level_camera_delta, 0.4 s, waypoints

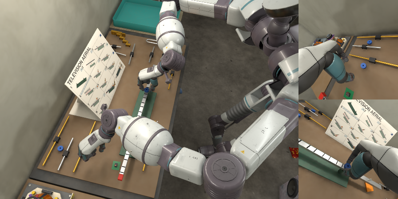R 33 1009 819, 1 100 1, -97 0 23, 9, tips 22 38 153, 23 78 155, 9 55 79. L -203 1018 445, 0 100 1, 83 -1 56, 32, tips 21 -22 153, 22 -94 154, 9 -54 93. Base. Camera 1119, 4 80 59, 100 -5 0

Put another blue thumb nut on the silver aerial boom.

R500502500499501500491t501511497i502487496m500500500 L468532534499475500499t500500500i500500500m500500500 B500500500
